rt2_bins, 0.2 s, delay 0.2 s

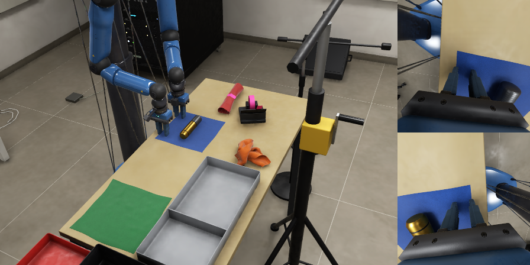R 273 -222 13, 0 0 -100, -100 0 0, 27. L 275 -66 13, 0 0 -100, 100 0 0, 27. Base. Camera 1190 -1476 1165, -40 69 -60, 89 46 -6

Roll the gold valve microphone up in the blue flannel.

0 128 128 128 128 128 128 190 128 128 128 128 128 128 190 128 128 128
